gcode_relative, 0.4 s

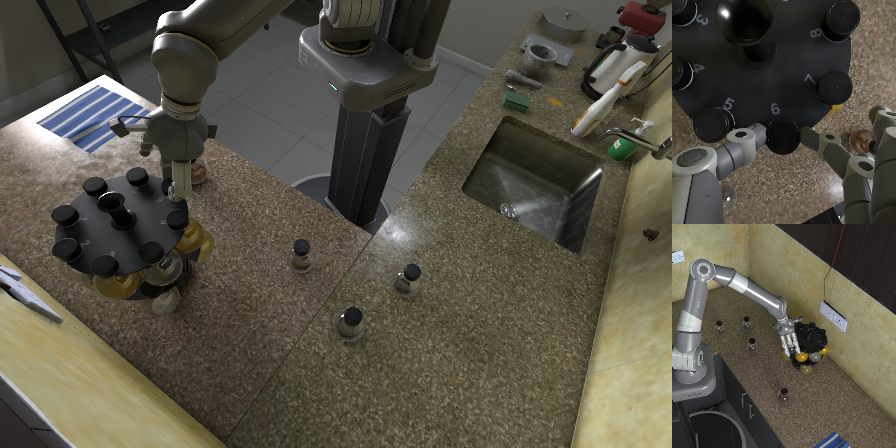R 610 152 262, 34 -6 -94, -17 -98 1, 33, tips 0 -30 175, 30 99 175, 0 26 178, -30 99 175. Camera 659 682 840, -39 -39 -83, -80 59 10

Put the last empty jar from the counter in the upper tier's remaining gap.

G91 G1 X2.7 Y14.3 Z0.0 A0.3 B-0.1 C-8.9 S18.4
